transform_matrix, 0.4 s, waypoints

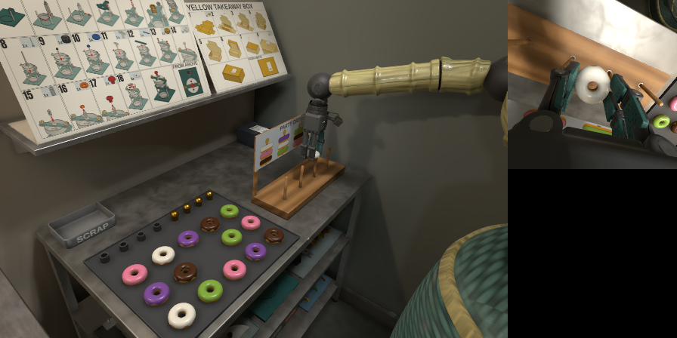R 809 -266 151, -1 1 -100, -46 89 1, 49. Base. Camera 30 417 647, 75 -44 -49, -48 -87 4
matrix: -0.887 -0.462 -0.010 0.809 -0.463 0.887 0.009 -0.266 0.005 0.013 -1.000 0.151; gripper: 0.049
base: 0.000 0.000 0.000

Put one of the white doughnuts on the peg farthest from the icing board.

matrix: -0.926 -0.377 0.000 0.869 -0.377 0.926 -0.001 -0.404 0.001 -0.001 -1.000 0.151; gripper: 0.048
